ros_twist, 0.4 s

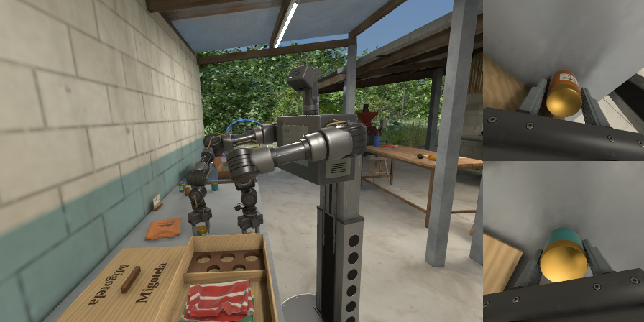R 561 -166 42, 0 0 -100, -89 -45 0, 61. L 349 -24 40, 0 -1 -100, -98 -21 0, 55. Base. Camera 652 898 602, -28 -94 -19, -95 30 -5

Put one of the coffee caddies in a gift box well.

right_twist: {linear: {x: -0.001, y: 0.000, z: 0.014}, angular: {x: 0.00, y: 0.00, z: 0.00}}
right_gripper: {position: 0.049}
left_twist: {linear: {x: 0.000, y: 0.000, z: 0.014}, angular: {x: 0.01, y: 0.00, z: 0.00}}
left_gripper: {position: 0.037}
cmd_vel: {linear: {x: 0.000, y: 0.000}, angular: {z: 0.000}}
